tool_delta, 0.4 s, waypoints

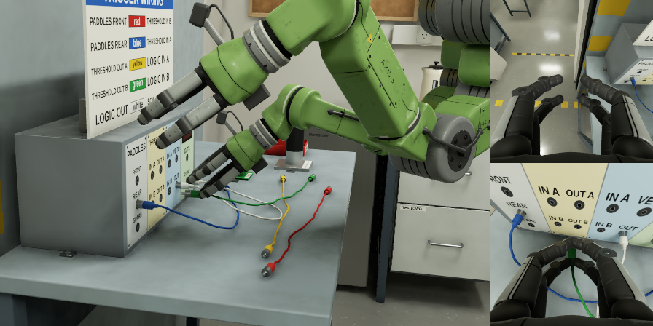R -82 331 1173, -76 65 1, 1 0 100, 0, tips 18 -2 146, 18 6 147, -18 10 147, -18 -8 146. L -99 136 755, -77 62 17, 21 0 98, 26, tips 18 21 147, 18 -21 146, -18 -21 146, -18 21 147. Base. Camera 1300, 1 23 97, 100 -3 0

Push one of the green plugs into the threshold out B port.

R508502531484500514501t500535473i500450455m500452460r500546461 L500500500501500500499t500500500i500500500m500500500r500500500 B501501500
